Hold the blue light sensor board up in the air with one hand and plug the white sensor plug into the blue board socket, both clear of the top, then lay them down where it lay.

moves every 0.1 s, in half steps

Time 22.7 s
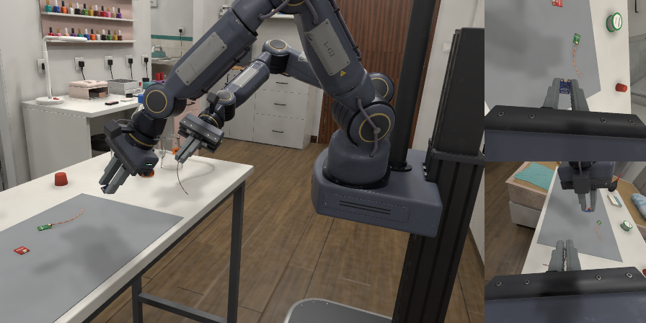C518 R466574478459544420411460523004e531516584 L433581443444582508436451559017e521477428

R518472549504478518500 L518476520527522514500
R518472548506478519500 L518476522527524514500
R517470547505478521500 L518474522525524514500e549572388
R513470544505478521500 L519472522527522514500e551586393
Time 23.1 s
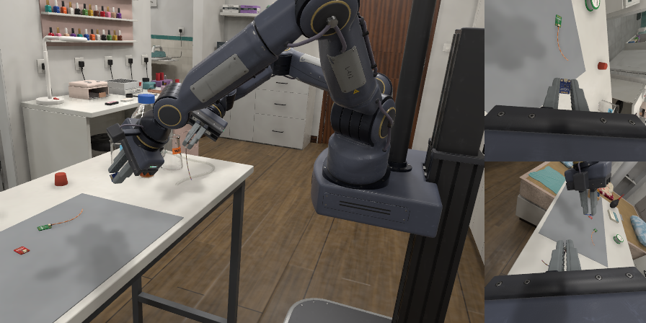C518 R470568488467542415416446507004e536519596 L436576447440573533453434559017e532488405

R512470541506478519500 L521472523527522514500e548602401
R508468535506478519500 L521472523527522514500e546612413
R506466530506478519500 L522472526527522514500e540620428
R502464529505478521500 L524472528527524514500e535630441
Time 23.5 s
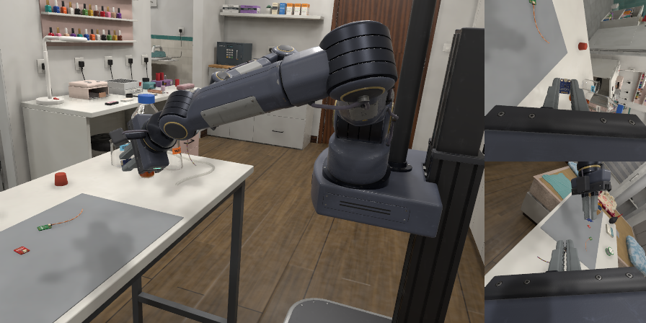C518 R471561496475541412425434490004e539520603 L441570453440557556470419550017e542510386

R502464524505478521500 L524472528525524514500e526628459
R500464522506478519500 L525472529527522514500e521628474
R497462518506478519500 L529472532527522514500e515618484
R496460516505478521500 L530470535525524514500e508610497
